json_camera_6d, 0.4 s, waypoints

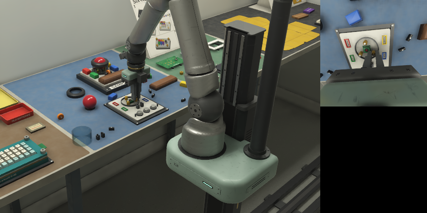R -96 -42 1754, -3 86 50, 71 -33 62, 11. Base. Camera 883, 3 -86 -50
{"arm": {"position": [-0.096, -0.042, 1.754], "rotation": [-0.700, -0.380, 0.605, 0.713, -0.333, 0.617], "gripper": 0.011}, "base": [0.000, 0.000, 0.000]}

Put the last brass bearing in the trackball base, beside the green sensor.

{"arm": {"position": [-0.096, -0.039, 1.755], "rotation": [-0.700, -0.380, 0.605, 0.713, -0.332, 0.617], "gripper": 0.008}, "base": [0.000, 0.000, 0.000]}
